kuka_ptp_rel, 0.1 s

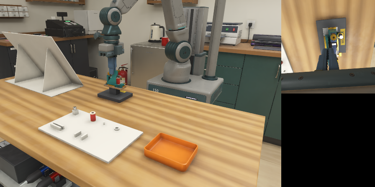R joints 33 11 12 120 -3 49 -109, 428 -148 126, 0 0 -100, -100 0 0, 3. Torso joints 453. Base. Camera 1090 413 353, -79 -50 -36, -54 84 1

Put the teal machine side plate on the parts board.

PTP_REL {A1 0.01, A2 -0.11, A3 0.00, A4 -0.06, A5 0.03, A6 0.16, A7 -0.03}
GRIP(0.1)
